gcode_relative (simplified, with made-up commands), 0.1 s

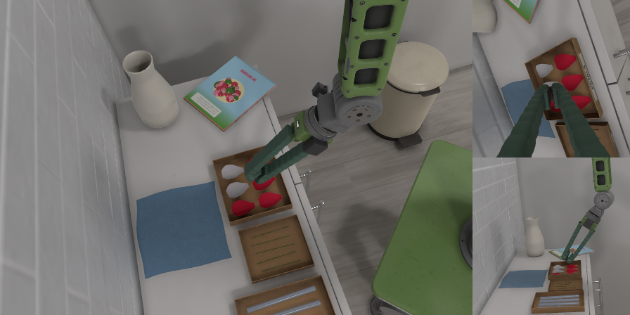R 622 213 76, 49 28 -82, -71 -41 -57, 1. Camera 374 565 907, 32 -38 -87, -86 -50 -10

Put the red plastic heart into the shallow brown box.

G91 G1 X-0.9 Y1.3 Z-5.7 A-0.9 B1.5 C0.0 S0.3
